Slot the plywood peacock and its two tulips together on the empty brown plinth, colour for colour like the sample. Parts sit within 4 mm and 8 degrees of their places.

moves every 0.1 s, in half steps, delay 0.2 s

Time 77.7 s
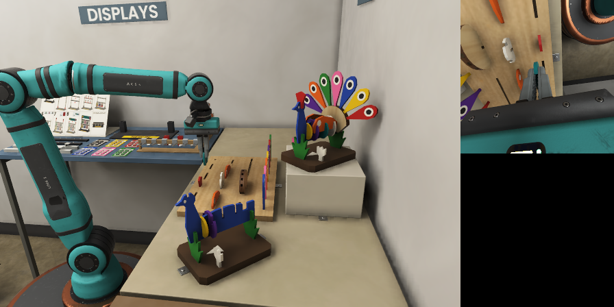C520 R477596503500600500400500507005

R523472363497474501500
R523472363497474501500
R524472363497474501500
R524472363498472499500
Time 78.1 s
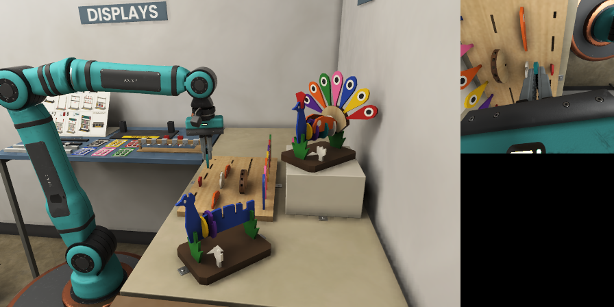C520 R482591481500600501400500492005

R524472363498472499500
R524472363498472499500
R524472363497474501500
R524474363497474501500
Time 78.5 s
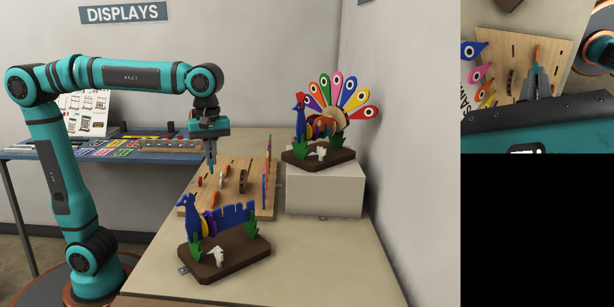C520 R486586459501600501403501477005

R524474363497474501500
R524472363498474499500
R524474363498474499500
R524476363498474499500
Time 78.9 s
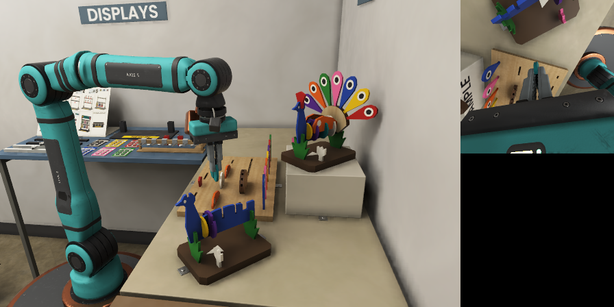C520 R491582437500600500407501462005

R520492381497476501500
R515518412497482501500
R508536446497488501500
R503536475
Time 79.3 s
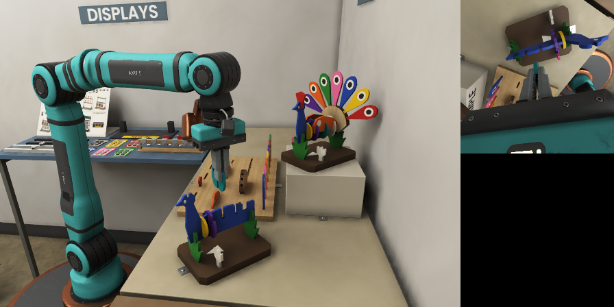C520 R495579415500600500414501449005

R500524491
hold
hold
R497500501
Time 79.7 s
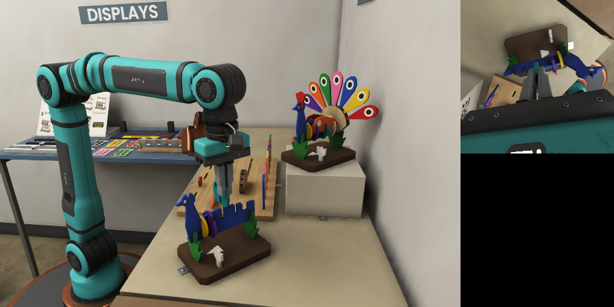C520 R496585410500600500416500446005

hold
hold
hold
hold
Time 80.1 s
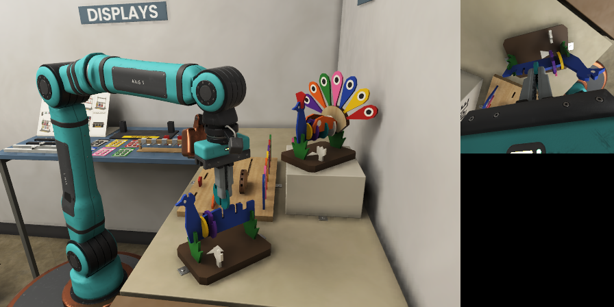C520 R496585410500600499416500446005

R496496503
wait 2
R498500504
R498506504
R499514502
R497522501
R497528501
R496530503
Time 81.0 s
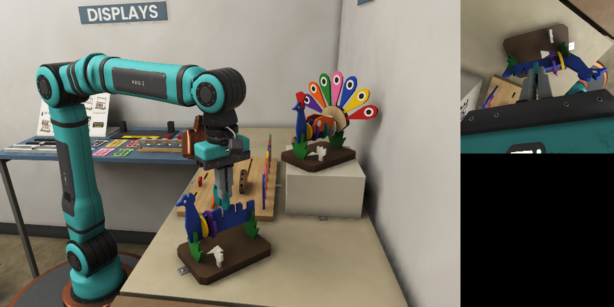C520 R496587411500600499416500446005

R497530501
R497528501
R497530501
R497530501
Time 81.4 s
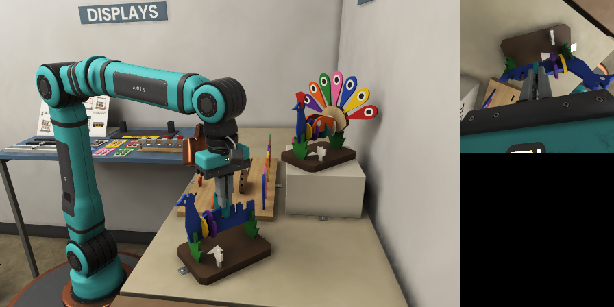C520 R496592411500600499416500446005

R497530501
R496530503
R497526501
R497518501
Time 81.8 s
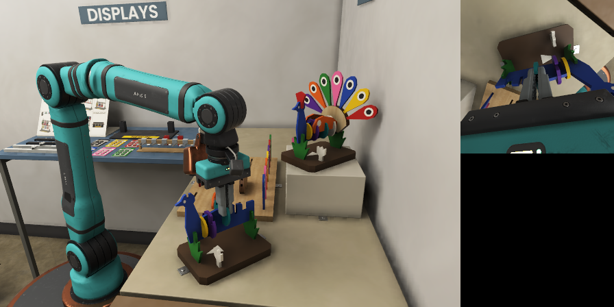C520 R496598411500600500416500446005

R497510501
hold
hold
hold
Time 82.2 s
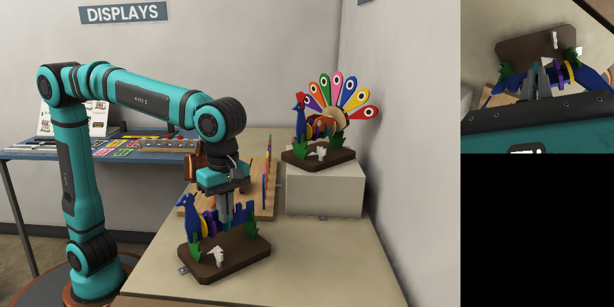C520 R496601411500600500416500446005

R499498502500500500517
hold
hold
hold
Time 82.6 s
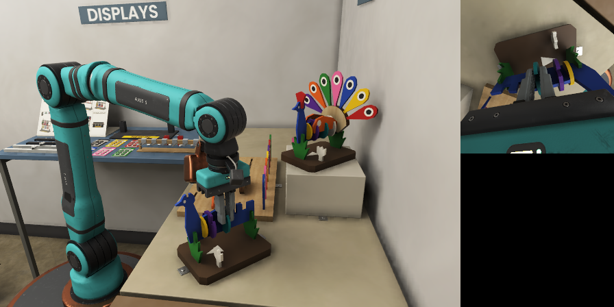C520 R496601411500600500416500446022

R497484501
R496462503
R497428507499502497500
R494396517501504498500
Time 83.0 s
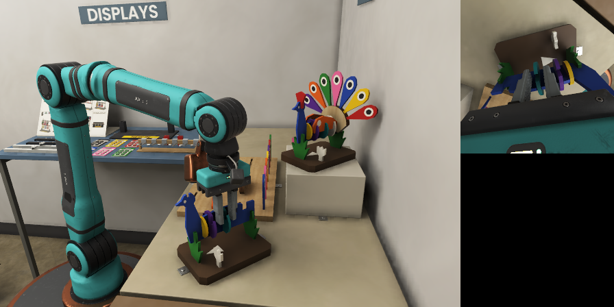C520 R496599411500600500416500446022

R495398544500510500500
R492430582500520500500
R491472617500528500508
R489504636500534500500
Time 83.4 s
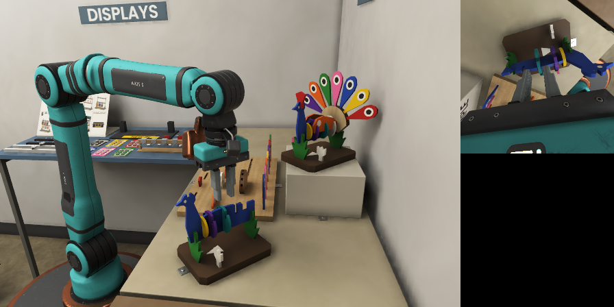C520 R496585417500600500413500451022

R488520643500536500500
R488530643501536498500
R487532644503536499500
R487532644503536499500
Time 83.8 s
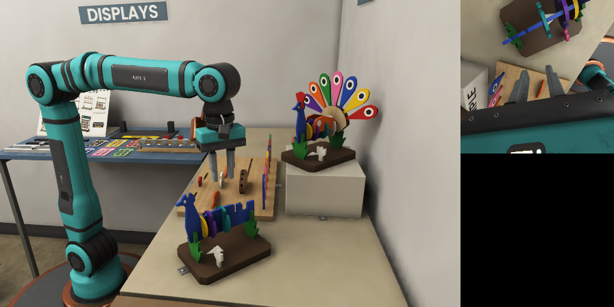C520 R494587439500600499405500469030

R489534645503536499500
R489534645503536499500
R489534645503536499500
R489532645503536499500
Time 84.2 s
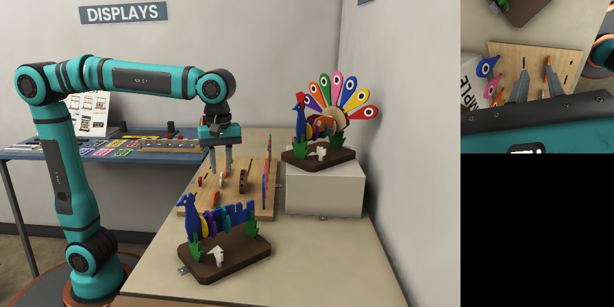C520 R492592463500600499401500489030

R490542639503534499500
R490558630503530499500
R492580602502524501500
R493594567502516501500
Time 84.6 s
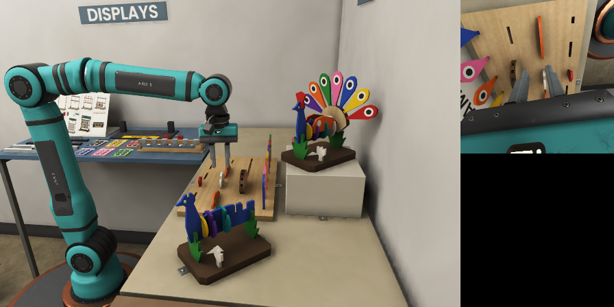C520 R491599486501600499400501509030

R496590536
R498568514
R497540505501502498500
R497518501
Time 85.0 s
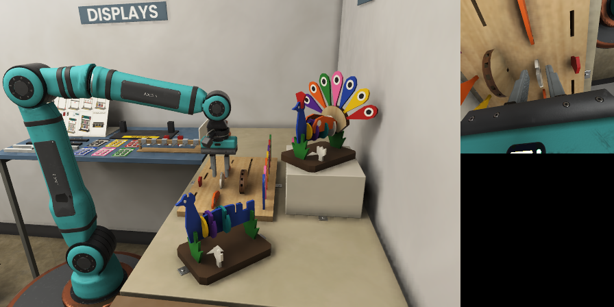C520 R490614495500600500401500516030

hold
hold
hold
hold
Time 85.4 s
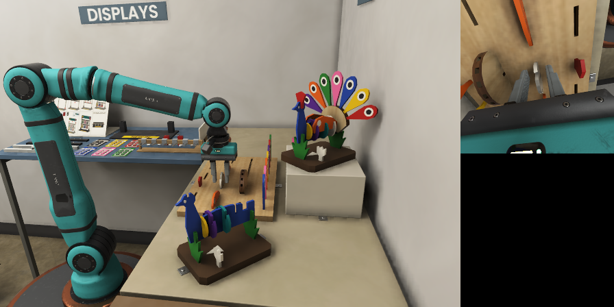C520 R490616495501600500401501516030

hold
R498498499
R499498497
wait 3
R497498501500500500470
hold
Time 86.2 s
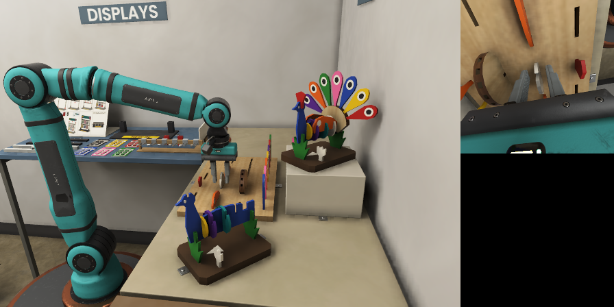C520 R490616494501600500401501516030

hold
R500498500
R500496500
R498478499
R498454499
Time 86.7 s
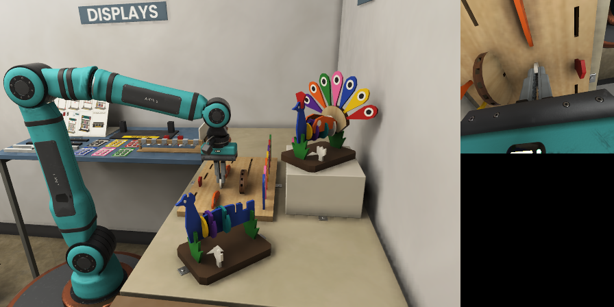C520 R490616494501600500401501516005

R500420491500498500500
R502398477500494500500
R508398446500486500500
R511412417500478500500
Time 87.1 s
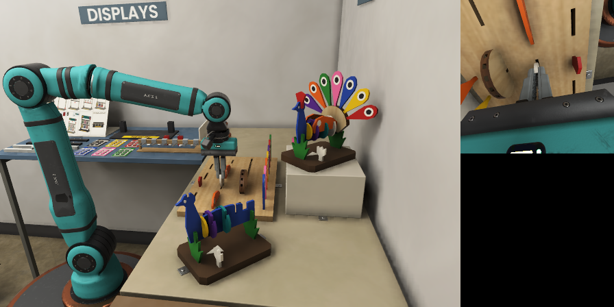C520 R490608494500600500401500516005

R515434392500472500500
R518450378498468499500
R518460372498466499500
R519462370497466501500
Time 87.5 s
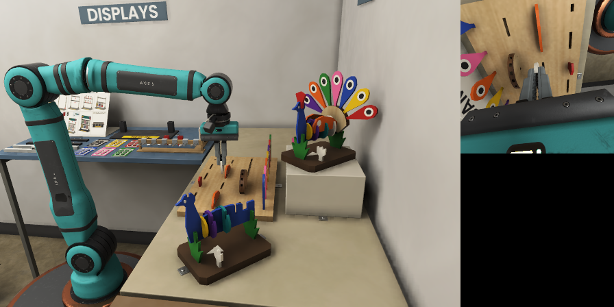C520 R493594480501600501400501503005

R519464370497466501500
R517464369497464501500
R518464367498464499500
R518464367498466499500
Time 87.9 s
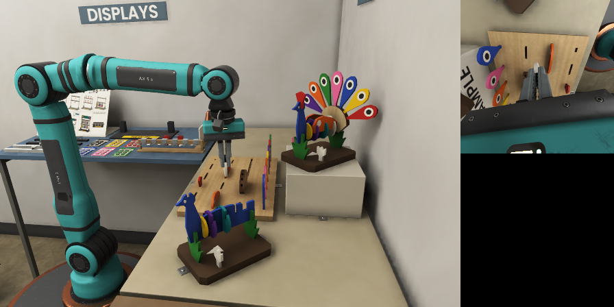C520 R496588459500600501401501484005

R520464368497466501500
R519464370497466501500
R519466370497466501500
R519474376498466499500
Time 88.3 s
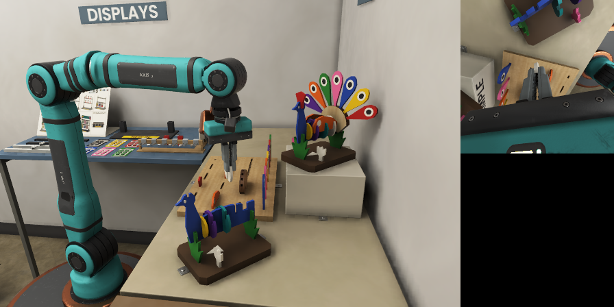C520 R500582437501600501407501464005

R516498401498474499500
R509526434498482499500
R503536466
R500530487
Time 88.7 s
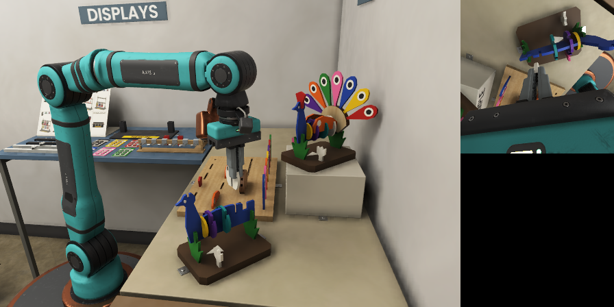C520 R503579418501600501414501449005

R499516497
hold
hold
R497498501
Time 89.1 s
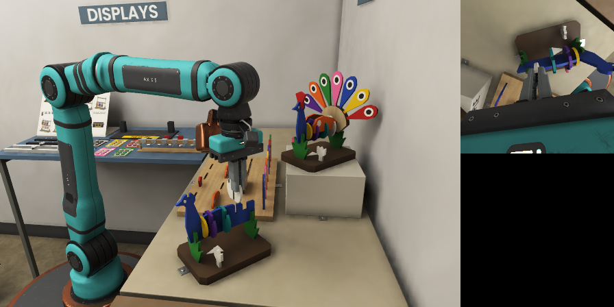C520 R504584415501600500416500446005

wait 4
R496496503
hold
hold
R498502504
R498506504
R498514504
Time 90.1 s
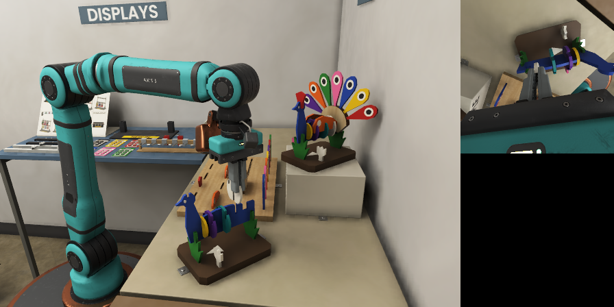C520 R504585415501600500416501446005

R496522503
R496528503
R496530503
R497530501
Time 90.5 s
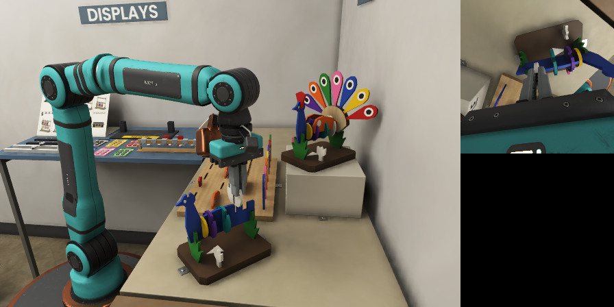C520 R504588416501600500416501446005

R497530501
R497530501
R499530502
R499530502
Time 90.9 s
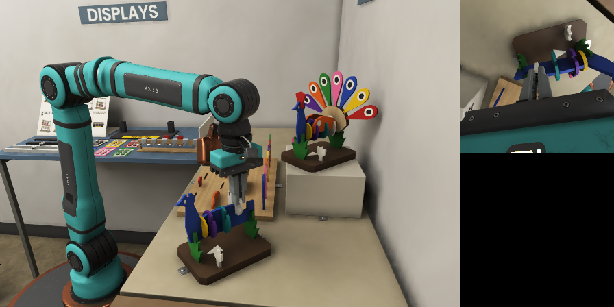C520 R504594416501600500416501446005

R497530501
R497526501
R497518501
R497510501
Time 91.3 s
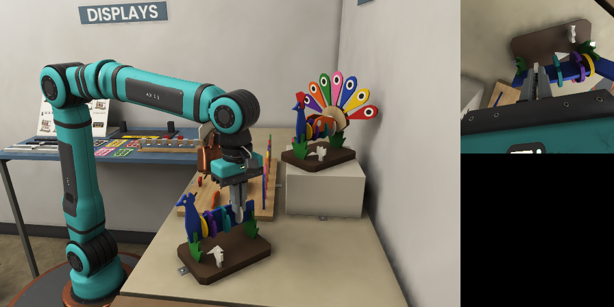C520 R504599416501600500416501446005

hold
hold
hold
R497498501500500500517
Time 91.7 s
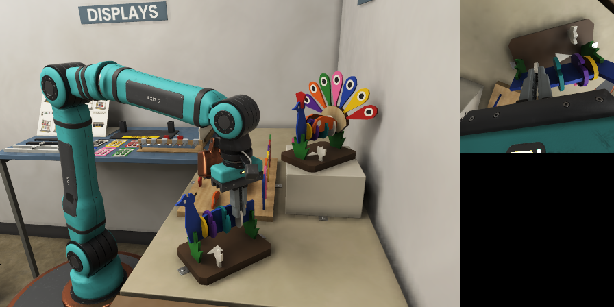C520 R504601416501600500416501446005

hold
hold
hold
R497494501
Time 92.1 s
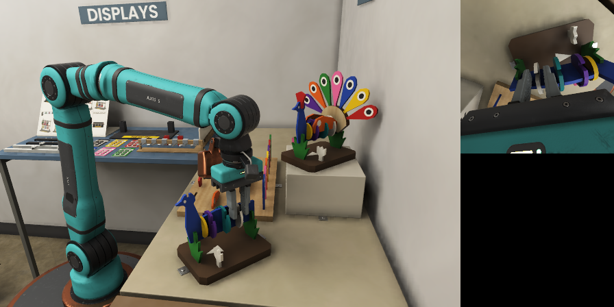C520 R504601416501600500416500446022

R497476501
R496452505
R493424514500504500500
R487414532500512500500
R478446560500524500500
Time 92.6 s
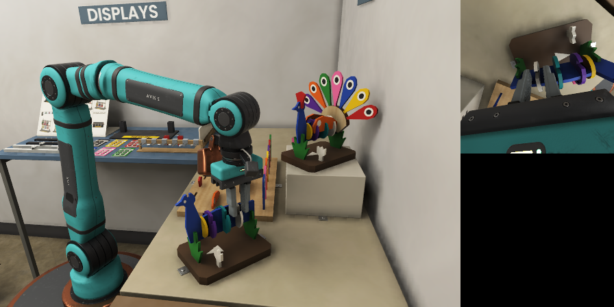C520 R503597416500600500415500447022

R470490588500534500508
R462528608500542500500
R459544615500546500500
R458550617500548500500
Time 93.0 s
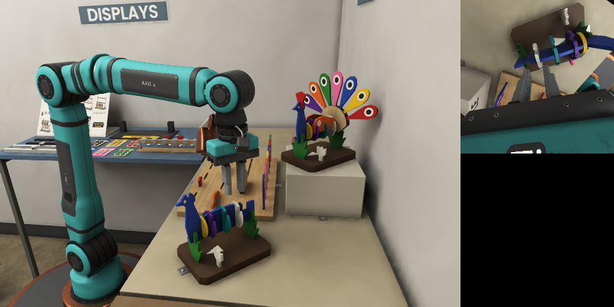C520 R500589426500600500409500459030

R458550617500548500500
R458550617502546501500
R458550617503546499500
R460556614503546499500
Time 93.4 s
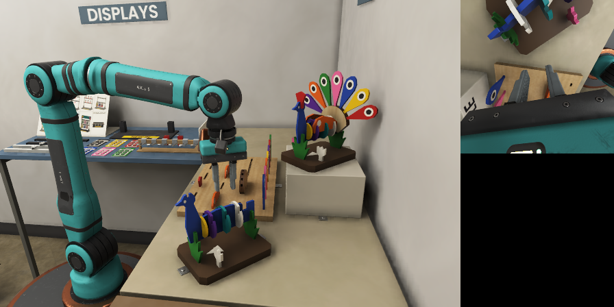C520 R494598445500600499401500485030

R461564606501542498500
R471574577501530498500
R482578547502518501500
R491566520502508501500
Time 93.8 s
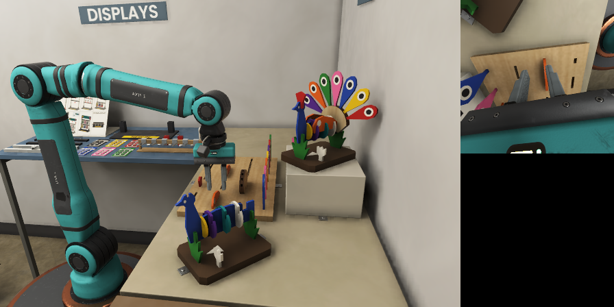C520 R487608463500600499401500511030

R497546507
R496522503
R497508501
hold
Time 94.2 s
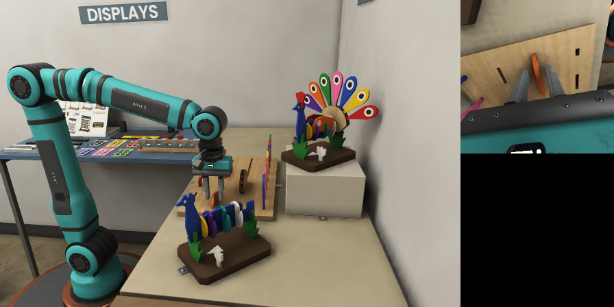C520 R486619467500600500401500516030

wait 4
R498498499
hold
hold
R498498499500500500470
hold
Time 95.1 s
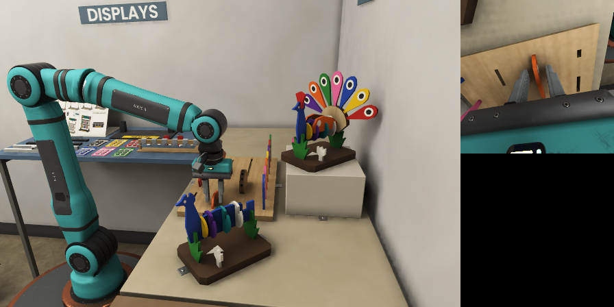C520 R486619467500600500401500516030

hold
hold
R499486502
R499464502
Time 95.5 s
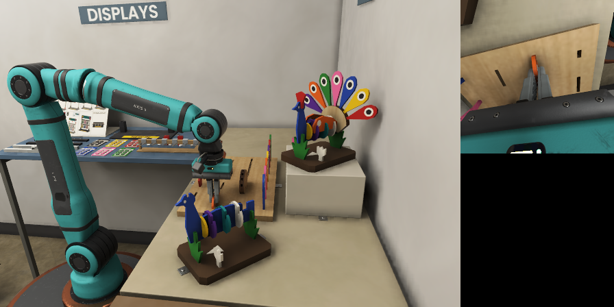C520 R486619467500600500401500516005

R500434491501504498500
R501408470501512498500
R503402442501524498500
R508416413500536500500
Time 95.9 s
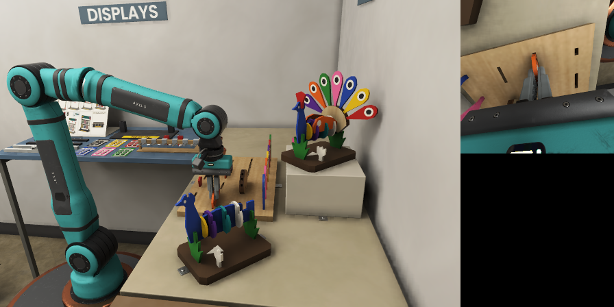C520 R486613466500600500401500517005

R511432392497544501500
R511440382497548501500
R511442379497548501500
R509444378498550499500
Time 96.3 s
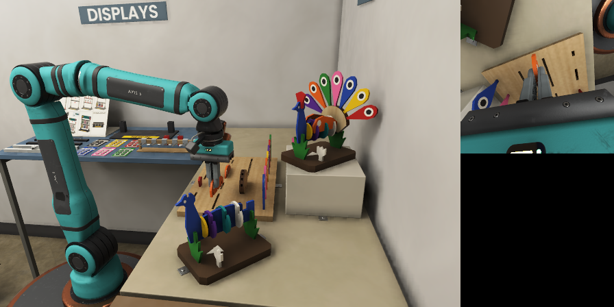C520 R488599452500600501407500537005

R509444378500550500500
R511444377500550500500
R511444377499550502500
R511446377497548501500
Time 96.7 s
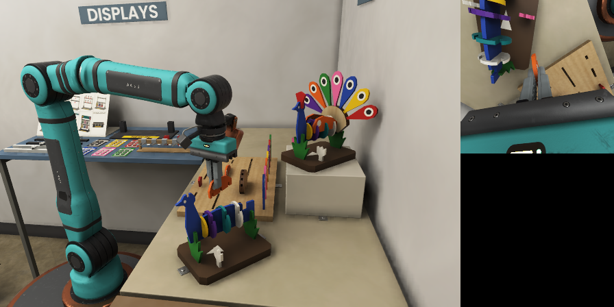C520 R490590432500600501421500561005

R508466393497544501500
R505498418498534499500
R502522448498522499500
R501528474
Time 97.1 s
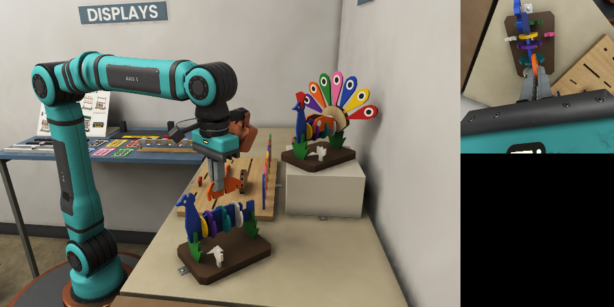C520 R492583413500600500440500580005

R500522491
hold
hold
hold
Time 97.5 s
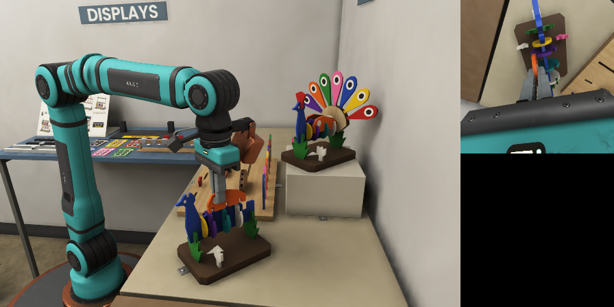C520 R493587408500600500446500584005

hold
R497502501
R497508501500498500500
R497516501
R497520501
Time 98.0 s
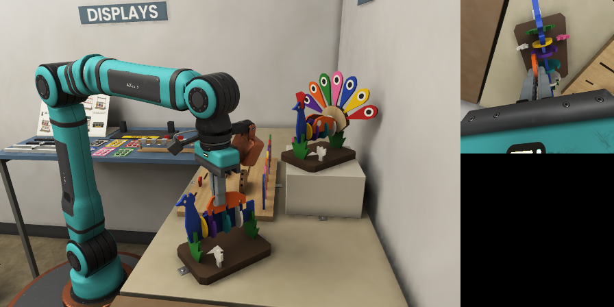C520 R493588408500600500446500584005

R497524501
R496526503
R496526503
R497526501
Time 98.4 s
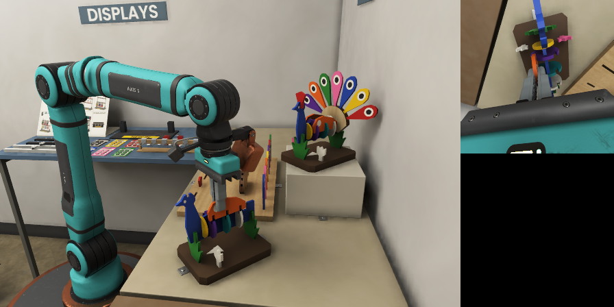C520 R493593408500600500445500584005

R497522501
R497518501500502500500
R497510501
hold
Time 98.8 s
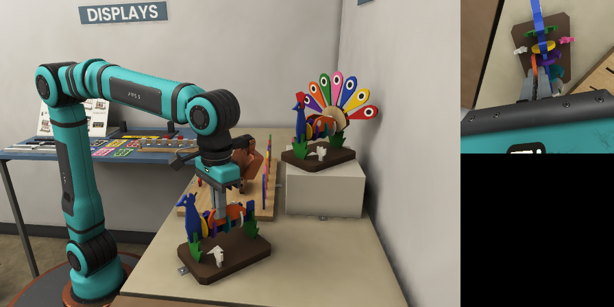C520 R493597408500600500446500584005

hold
hold
R499498502500500500510
R499498502500500500505
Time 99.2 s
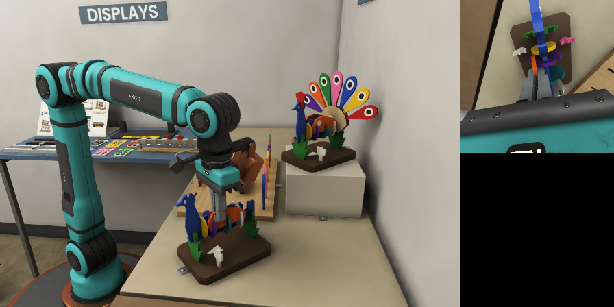C520 R493598408500600500446500584005

R499494502
R497476501
R496450503
R498418510500498500500
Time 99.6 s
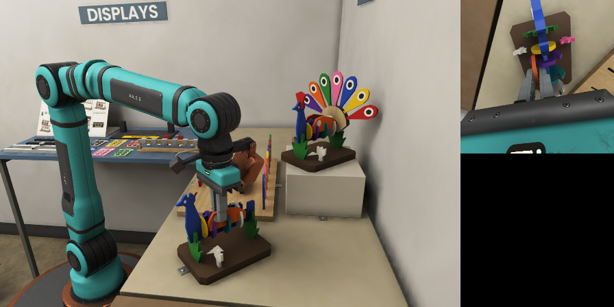C520 R493596407500600500446500584010

R499400526500496500500
R500416562500488500500
R499450597500480500521
R500488622500474500500
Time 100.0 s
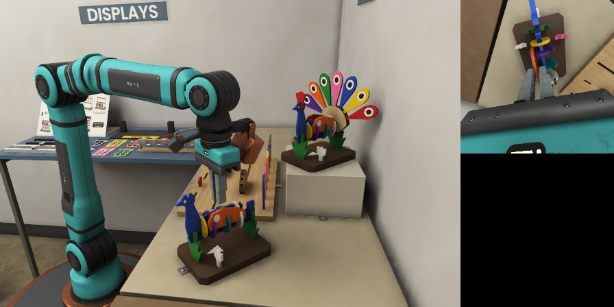C520 R493583411500600500444500583010

R500510632500472500500
R501524635500472500500
R500528637501470498500
R500528637501470498500
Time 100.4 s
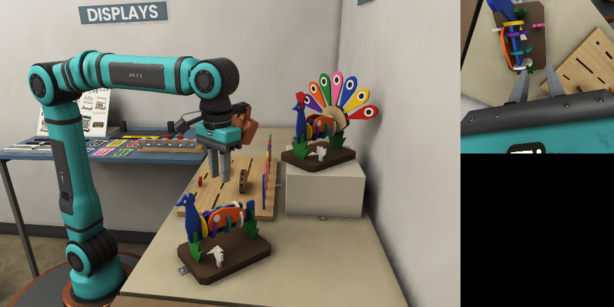C520 R493583432500600499432500573031

R500528637501470498500
R501530638502472501500
R501530640502472501500
R501530638502470501500
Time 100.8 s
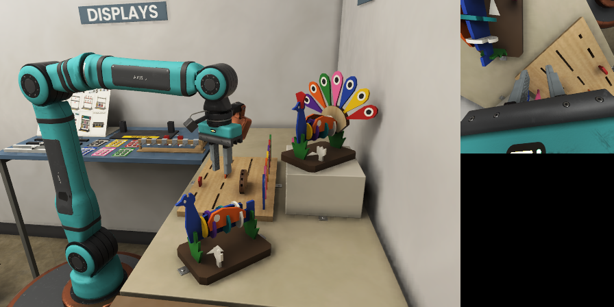C520 R494589457500600499419501559031

R500530637501470498500
R500528637501470498500
R500530637503472499500
R501530638503472499500
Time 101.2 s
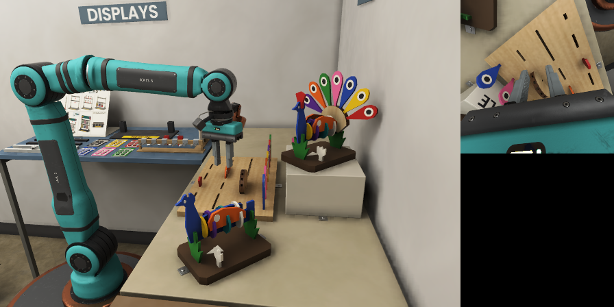C520 R494593477500600499411501546031

R501530638502472501500
R501530638502470501500
R501534633502470501500
R502552623503474499500
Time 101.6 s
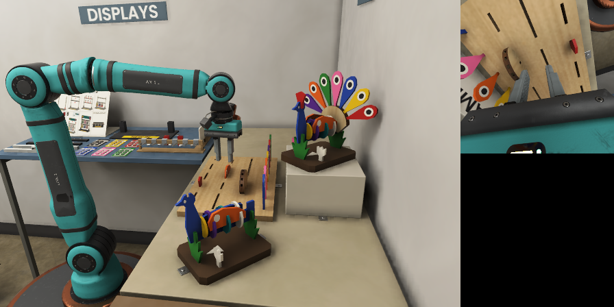C520 R494599502500600499404500529031

R501572606503478499500
R501586573503484499500
R500590542
R499572517
